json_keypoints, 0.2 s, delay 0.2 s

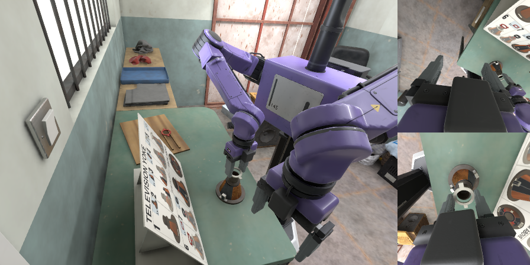R 393 40 118, 0 0 -100, 100 -8 0, 49. L 550 300 281, 0 0 -100, 0 -100 0, 94. Base. Camera 813 385 638, -48 -66 -58, -84 54 7
{"right": {"points": [393.3, 40.2, 238.5, 359.0, 43.0, 118.5, 427.4, 37.6, 118.4]}, "left": {"points": [550.2, 300.4, 400.8, 550.2, 243.4, 280.9, 550.1, 357.4, 280.8]}, "base": [0.0, 0.0, 0.000]}

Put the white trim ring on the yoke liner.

{"right": {"points": [394.5, 39.4, 232.3, 365.2, 41.9, 112.3, 423.6, 37.3, 112.3]}, "left": {"points": [550.2, 299.9, 400.9, 550.2, 242.9, 280.9, 550.2, 356.9, 280.9]}}
